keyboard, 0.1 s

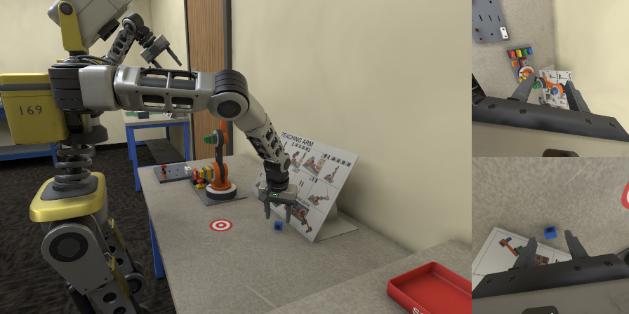R 133 447 791, 7 98 20, -93 -1 37, 56. L -257 -23 1162, 59 77 25, 80 -61 -1, 60. Base. Camera 1242, 0 29 96, 100 1 0

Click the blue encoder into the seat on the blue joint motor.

-
